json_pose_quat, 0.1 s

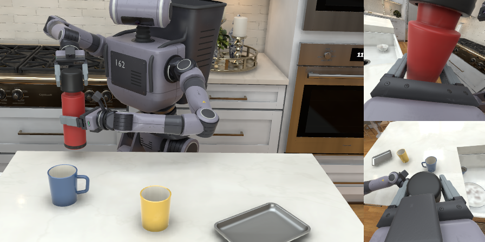R 533 166 283, 48 72 -50, 83 -55 0, 77. L 527 142 151, 29 -95 -10, -96 -29 2, 76. Camera 1319 1338 722, -70 -61 -38, -67 74 4
{"right": {"position": [0.533, 0.166, 0.283], "rotation": [0.237, -0.764, -0.408, -0.440], "gripper": 0.077}, "left": {"position": [0.527, 0.142, 0.151], "rotation": [0.406, 0.600, -0.435, 0.535], "gripper": 0.076}}

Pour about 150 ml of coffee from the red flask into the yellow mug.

{"right": {"position": [0.534, 0.167, 0.287], "rotation": [0.236, -0.764, -0.407, -0.442], "gripper": 0.067}, "left": {"position": [0.526, 0.142, 0.153], "rotation": [0.403, 0.599, -0.437, 0.537], "gripper": 0.067}}
